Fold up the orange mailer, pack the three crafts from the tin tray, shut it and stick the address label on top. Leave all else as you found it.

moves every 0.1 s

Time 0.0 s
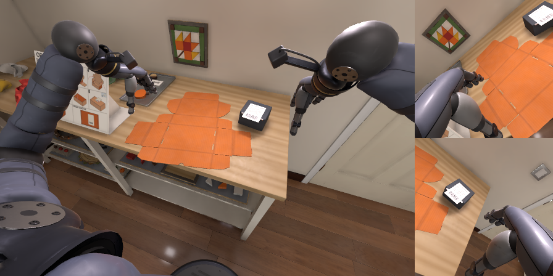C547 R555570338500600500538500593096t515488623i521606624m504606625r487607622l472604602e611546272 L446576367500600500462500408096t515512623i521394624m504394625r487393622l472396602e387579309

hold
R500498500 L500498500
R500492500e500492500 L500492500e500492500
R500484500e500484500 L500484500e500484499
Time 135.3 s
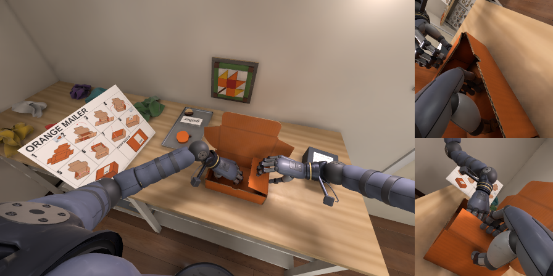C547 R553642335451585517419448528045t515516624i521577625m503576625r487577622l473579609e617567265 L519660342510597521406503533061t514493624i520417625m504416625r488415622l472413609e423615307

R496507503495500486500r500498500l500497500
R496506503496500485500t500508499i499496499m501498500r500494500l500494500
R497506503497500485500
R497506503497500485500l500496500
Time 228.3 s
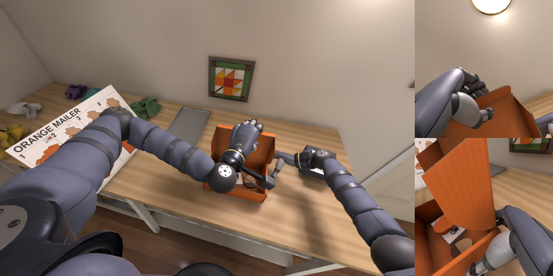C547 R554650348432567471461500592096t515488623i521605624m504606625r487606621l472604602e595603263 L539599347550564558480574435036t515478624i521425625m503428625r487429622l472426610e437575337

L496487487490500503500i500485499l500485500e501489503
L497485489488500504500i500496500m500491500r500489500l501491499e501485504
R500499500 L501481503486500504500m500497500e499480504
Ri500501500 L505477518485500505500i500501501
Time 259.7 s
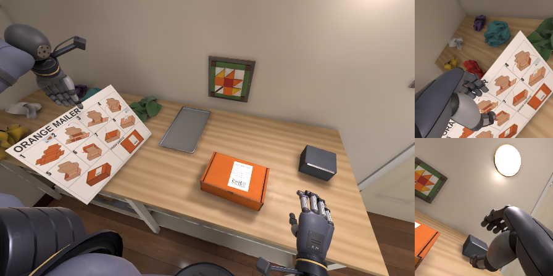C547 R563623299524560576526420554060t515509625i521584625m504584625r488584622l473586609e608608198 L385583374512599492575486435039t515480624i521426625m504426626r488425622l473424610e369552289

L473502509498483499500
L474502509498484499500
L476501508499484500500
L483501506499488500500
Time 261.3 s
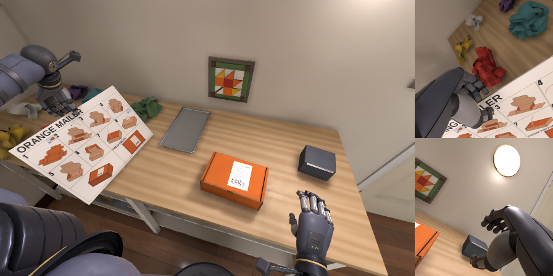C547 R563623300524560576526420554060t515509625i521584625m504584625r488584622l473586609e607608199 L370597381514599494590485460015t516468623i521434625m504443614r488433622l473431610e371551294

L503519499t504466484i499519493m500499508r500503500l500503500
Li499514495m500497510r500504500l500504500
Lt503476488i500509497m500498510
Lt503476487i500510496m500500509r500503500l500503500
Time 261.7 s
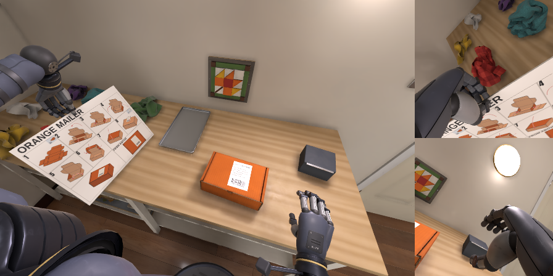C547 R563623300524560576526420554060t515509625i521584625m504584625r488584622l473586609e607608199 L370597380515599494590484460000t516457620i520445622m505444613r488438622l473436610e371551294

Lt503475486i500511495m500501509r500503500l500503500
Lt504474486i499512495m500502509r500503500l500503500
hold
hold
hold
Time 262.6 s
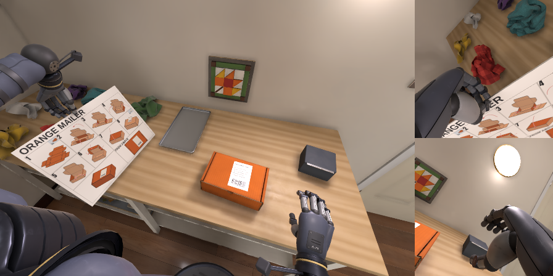C547 R563623300524560576526420554060t515509625i521584625m504584625r488584622l473586609e608608198 L373597379515599493590483460000t516458621i521445623m505446615r488442622l473440610e371551293

L513503496t504472484i499514494m500503507r500502500l500502500
L513498496
L511495496t504473485m500504504r500502500
L507491497t503484491i497513495m500505500r500502500l500503500
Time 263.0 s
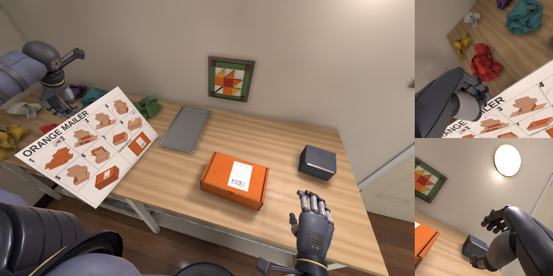C547 R563623299524560576526420554060t515509625i521584625m504584625r488584622l473586609e608608198 L378594376516599493590483460000t516447616i524446623m504447622r488444622l473442610e371551292

L502482500t503483491i496515494m500506499r500503500
L497475501t504481489i497517493m500507498r500503500l500503500
L496480500t500511507i500500501m500500503r500504500l500503500
Lt500511507i499501501m500500503
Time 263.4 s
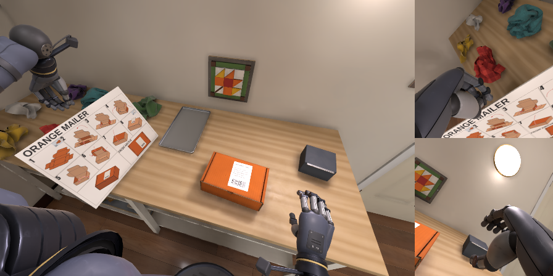C547 R563623299524560576526420554060t515509625i521584625m504584625r488584622l473586609e608608198 L377586376516598493590483460000t516445617i526449623m504448623r488447622l473445610e371551293

Lt499512507i495499502m500501502
Li498503501
R500500500 L500500500t500521504i500494500m500490501r500489500l500492500
Lt500528503i501490499m499478502r500484500l500481500
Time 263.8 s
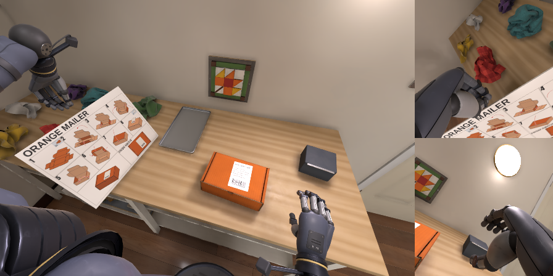C547 R563623299525560576526420554060t515509625i521584625m504584625r488584622l473586609e608608198 L377586376516598493590483460000t515456623i522443626m504445626r487444622l473442610e371551293

Lt500535503i500478500m500477501r500475500l499477500
Lt500524500i499479500m500486499r500483500
Lt500513500i499486500m501490499r500488500l500489499
Lr500495500
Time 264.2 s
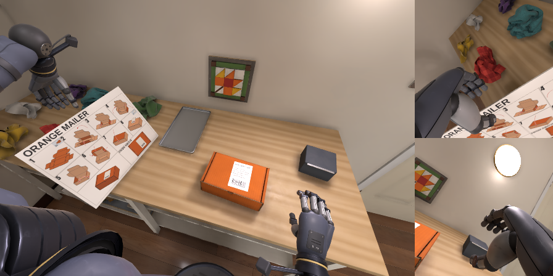C547 R563623299524560576526420554060t515509625i521584625m504584625r488584622l473586609e608608198 L377586376516598493590483460047t514485624i522421626m504425626r487423622l472422610e371551293

Lr500497500
Lt501500500i499501499
L501502500l500499500
L503507499
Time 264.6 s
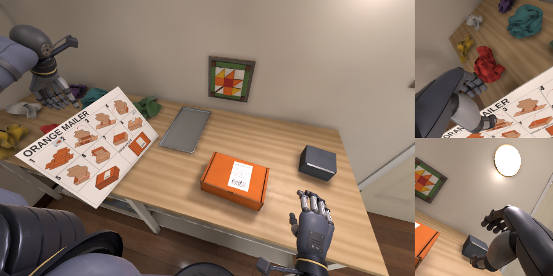C547 R563623299524560576526420554060t515509625i521584625m504584625r488584622l473586609e608608198 L377587376516598493590483460050t515486624i521421625m504421626r487420622l472418609e371551293

L504513499
L505517499500499500500
L505518498
L504517498
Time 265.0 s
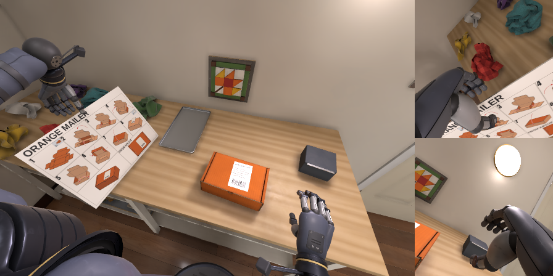C547 R563623299524560576526420554060t515509625i521584625m504584625r488584622l473586609e608608198 L379593376516598493590483461050t515486624i521421625m504421626r487420622l472418609e371551292

L502516499
L502515499
L502514499
L502512499
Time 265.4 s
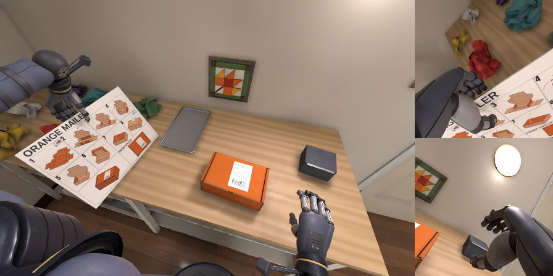C547 R563623299524560576526420554060t515509625i521584625m504584625r488584622l473586609e608608198 L380600375516598493590483461050t515486624i521421625m504421626r487420622l472418609e371552291

L501508499
hold
L500501500
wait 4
L501499500
hold
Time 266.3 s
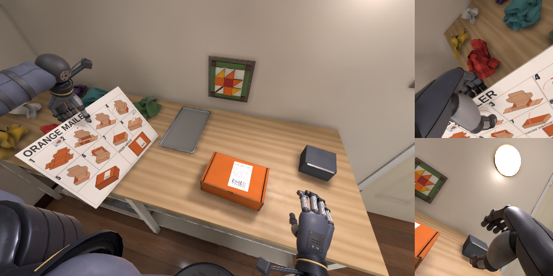C547 R563623299524560576526420554060t515509625i521584625m504584625r488584622l473586609e608608198 L380602375516598493590483461050t515486624i521421625m504421626r487420622l472418609e371552291

hold
hold
Lt500495500i500505500m500506499r500505500l500506500
hold
Lt500495500r500505500l500505500
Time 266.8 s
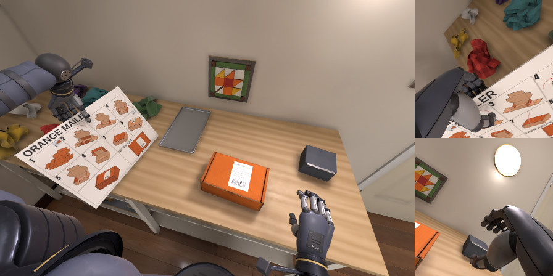C547 R563623299524560576526420554060t515509625i521584625m504584625r488584622l473586609e608608198 L380602375516598493590483461041t515482624i521425625m504426625r487425622l472423609e371552291

Lt500496500i500504500m500505500r500505500l500505500
Lt500497500i500504500r500505500l500505500
Lt500497500i500504500m500504500r500505500l500505500
Lt500497500i500504500m500504500r500505500l500505500
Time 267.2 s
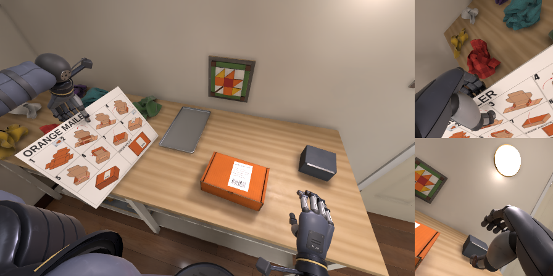C547 R563623299524560576526420554060t515509625i521584625m504584625r488584622l473586609e608608198 L380602375516598493590483461033t515479624i521430625m504431625r487431622l472429609e371552291

Lt500497500i500504500m500504500r500505500l500505500
Lt500496500i500504500m500504500r500505500l500505500
Li500504500m500504500r500505500l500505500
Lt499496500i500504500m500504500r500505500l500505500
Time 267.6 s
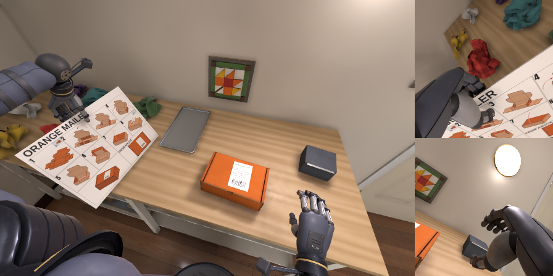C547 R563623299524560576526420554060t515509625i521584625m504584625r488584622l473586609e608608198 L380602375516598493590483461025t516475624i521434625m504435625r487436622l472435609e371552291

Lt499496500i500504500m500504500r500505500l500505500
Lt500496500i500504500m500504500r500505500l500505500
Lt500496500i500504500m500504500r500505500l500505500
Lt500496500i500504500m500505500r500506500l500505500
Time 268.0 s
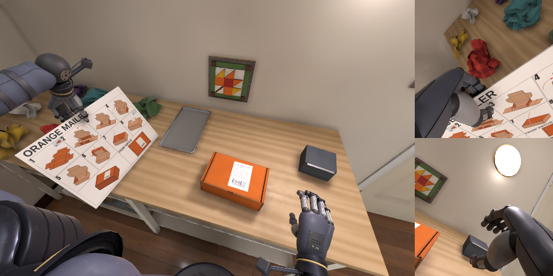C547 R563623299524560576526420554060t515509625i521584625m504584625r488584622l473586609e608608198 L380602375516598493590483461016t515471624i521439625m504440625r487442622l472440609e371552291

Lt500496500i500504500m500505500r500506500l500499500
Lt500496500i500504500m500505500r500505500
Lt500496500i500504500m500505500r500501500
Lt500496500i500504500m500505500
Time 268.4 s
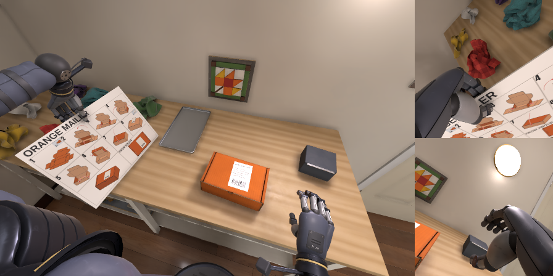C547 R563623299524560576526420554060t515509625i521584625m504584625r488584622l473586609e608608198 L380602375516598493590483461004t515465624i521445625m504447625r487447622l472439609e371552291

Lt500496500i500505500r500500499
Lm500501500
Lt501487495i500506497m500504497r501503499l500501500
Lt503472487i499513493m501508495r501505498l500502500
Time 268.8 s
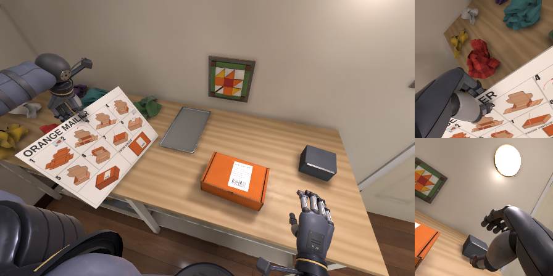C547 R563623299525560576526420554060t515509625i521584625m504584625r488584622l473586609e608608198 L380602375516598493590482461000t515462624i521448625m504448625r488447622l472440609e371552291

Lt506461477i499519489m501512493r501507497l501503499
Lt505463479
Li499520490m500513493l500502500
Li500521489
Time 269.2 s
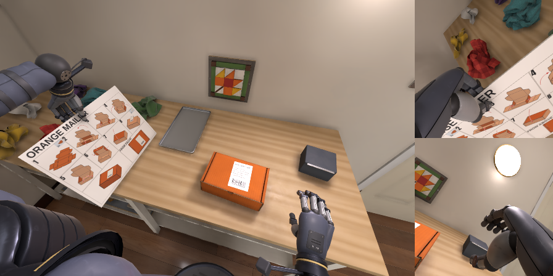C547 R563623299525560576526420554060t515509625i521584625m504584625r488584622l473586609e608608198 L380602375516598493590482461000t515459623i520447625m503448625r487448622l473443609e371552291

Lm501513493
Ll500502500
hold
hold
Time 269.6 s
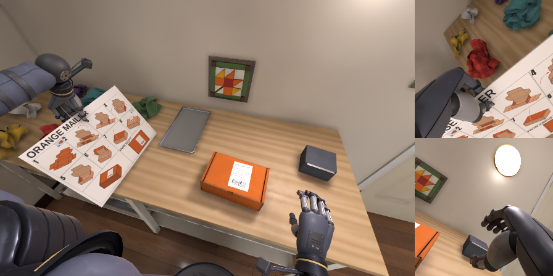C547 R563623299525560576526420554060t515509625i521584625m504584625r488584622l473586609e608608198 L380602375516598493590482461000t516460623i520448625m507448625r487448621l473444609e371552291

L503497499m498514492l500502499
L506494497
L508492496
L509491496
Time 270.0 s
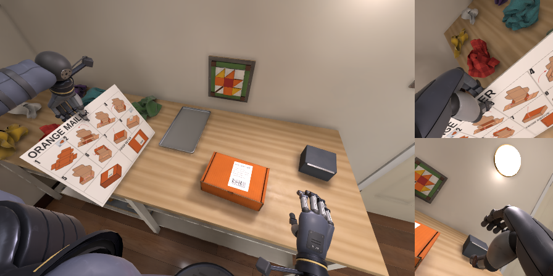C547 R563623299525560576526420554060t515509625i521584625m504584625r488584622l473586609e608608198 L382600374516598493590483461000t516460623i520447625m505449625r487449621l472446608e370552291

L510489496
L510488496
L508487497
L506484498
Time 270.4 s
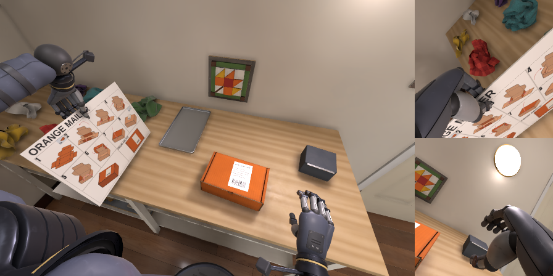C547 R563623299525560576526420554060t515509625i521584625m504584625r488584622l473586609e608608198 L387595373516599493590483461000t516460623i520447625m505450625r488451620l473446608e371551291

L502479499m500512493r500502499
L498474500
L495473502i500522488r500500501
L495476502
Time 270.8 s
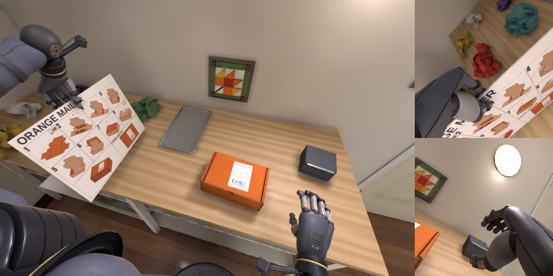C547 R563623299525560576526420554060t515509625i521584625m504584625r488584622l473586609e608608198 L385584373516598493590483461000t517460623i520448624m508450625r488451621l473446608e371551293

L497485501t503465480i499521489m498513493
Lr500502499
hold
Lm502510494
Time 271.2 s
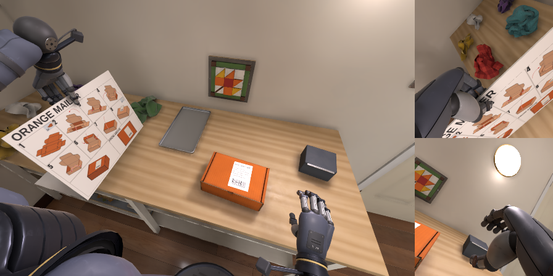C547 R563623299525560576526420554060t515509625i521584625m504584625r488584622l473586609e608608198 L385582373516598493590483461000t517460623i521448625m502451624r488452620l473446608e372550294

L501499499500501500500
L505499498500506500500
L509498497500512500500t502464480
L511498496500515500500
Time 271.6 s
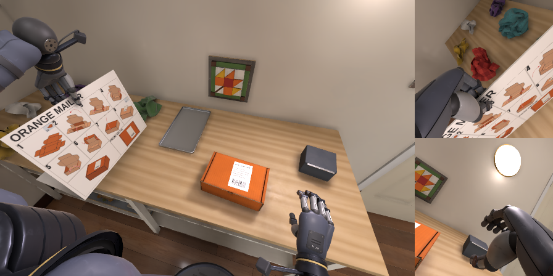C547 R563623299525560576526420554060t515509625i521584625m504584625r488584622l473586609e608608198 L387582372515599491585483450000t517460623i521448625m503450625r487452620l473446608e371550292

L512498495500516500500
L513497495500517499500
L514497495500518499500
L514498494500519500500
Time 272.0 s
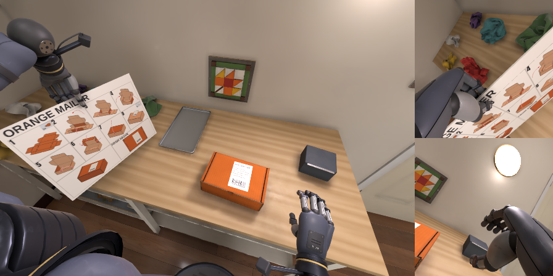C547 R563623299525560576526420554060t515509625i521584625m504584625r488584622l473586609e608608198 L393581370512598487569483429000t517460623i521447625m503450625r487452620l473446608e370551289

L514498494500519500500
L514497494500519500500t501465479m502511493r500501500
L513497495500519500500
L513498496500519499500
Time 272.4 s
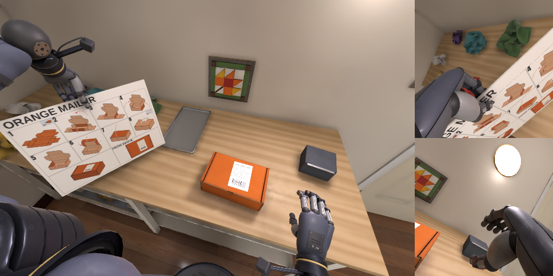C547 R563623299525560576526420554060t515509625i521584625m504584625r488584622l473586609e608608198 L399581368508599485545483412000t517460623i521448625m508450625r487452621l473446608e369552286

L512499496500518499500e498505495
Re501502500 L509500494500518500500e498506494
L508501493500518500500
L507502494500518500500
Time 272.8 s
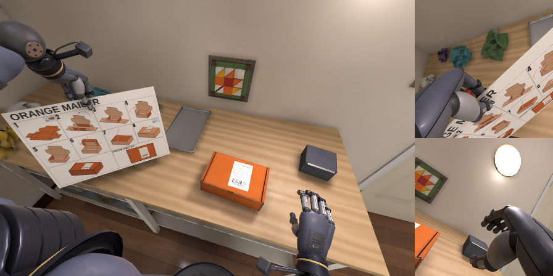C547 R563622299525560576526420554060t515509625i521584625m504584625r488584622l473586609e608608198 L403581365503598483519483403000t517460623i522448625m508450625r487452621l473446608e368553283

L507503493500519500500t500465479m497513492r501502500
L507502493500519499500
L507503493500518499500
L507503493500518500500
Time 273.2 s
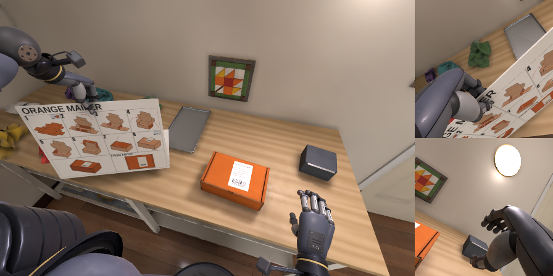C547 R563622299525560576526420554060t515509625i521584625m504584625r488584622l473586609e608608198 L405582362499599483491483402000t517460623i521447625m504450624r488452622l473446608e367554280

L507503493500518500500t500465480i498522488m501512493r500503499
L506502494500518500500
L506503493500517500500e500504497
L506503494500516500500m503510494r501503499e500505498
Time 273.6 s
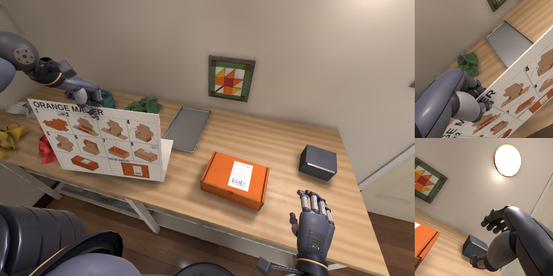C547 R563622299525560576526420554060t515509625i521584625m504584625r488584622l473586609e608608198 L408584360494599484465483408000t516460623i520447625m502451624r487453622l473446608e366555278

L505503494500514500500
L503506496499508500500
L501510497
L500513499
